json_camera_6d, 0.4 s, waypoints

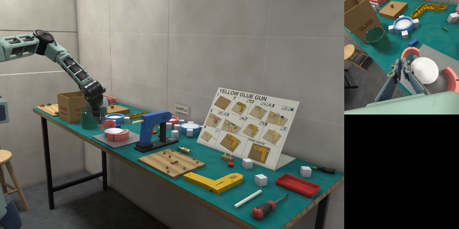R -365 32 1536, -8 50 86, 100 0 10, 6. Base. Camera 520, 2 -97 -26
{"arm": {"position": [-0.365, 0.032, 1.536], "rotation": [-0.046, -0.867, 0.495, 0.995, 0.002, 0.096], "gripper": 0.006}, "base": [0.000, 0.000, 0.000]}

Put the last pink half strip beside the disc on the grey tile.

{"arm": {"position": [-0.364, 0.058, 1.542], "rotation": [-0.055, -0.868, 0.494, 0.994, -0.001, 0.109], "gripper": 0.006}, "base": [0.000, 0.000, 0.000]}
